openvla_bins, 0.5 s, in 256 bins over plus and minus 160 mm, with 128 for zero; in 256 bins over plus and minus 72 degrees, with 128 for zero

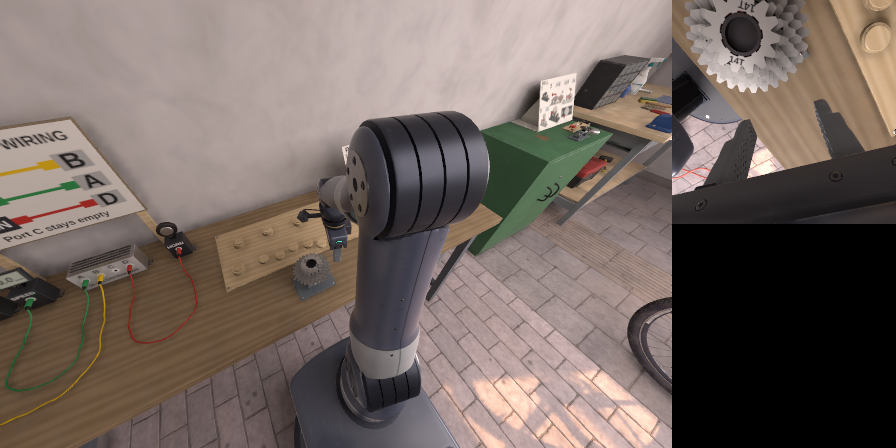R -4 79 688, 0 69 72, -21 -71 68, 57. Base. Camera 688, 0 -69 -72

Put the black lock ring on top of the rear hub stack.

215 112 162 128 120 120 131 128 128 128
